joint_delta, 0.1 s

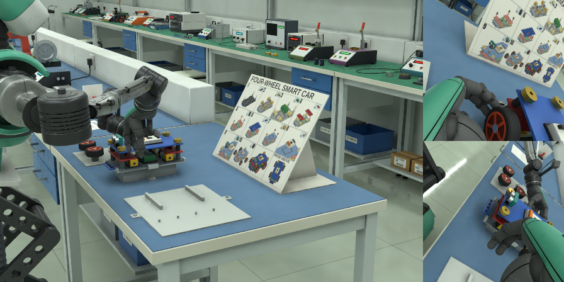R joints 92 85 -79 129 118 -67 -50, 357 -200 144, 2 -1 -100, 2 100 -1, 51, tips 15 14 124, 24 80 125, 6 80 125, -10 40 66, -21 39 60. L joints 63 65 -82 107 139 -8 12, 514 86 58, -4 -95 -32, -99 -2 17, 54, tips 14 -9 124, 23 -78 126, 5 -77 126, -10 -43 56, -22 -42 51. Torso joints 214. Base. Camera -136 -1624 583, 43 86 -27, 89 -45 -1

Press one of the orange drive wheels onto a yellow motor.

R550428476551426557646530t500483500i500516500m500516500r500500500l501500499 L504500496501499501502502t500501500i500499500m500499500r500501499l501500500 B500500500
